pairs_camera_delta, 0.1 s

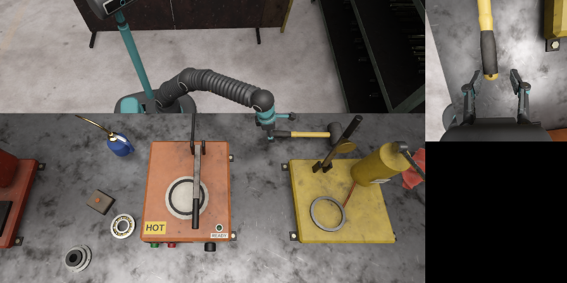R 251 -35 1068, 32 46 83, -8 88 -46, 56. Camera 994, 0 -42 -91

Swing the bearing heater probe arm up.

position x=-23 y=+14 z=-30 rotation rx=-7.6 ry=+1.4 rz=+3.1
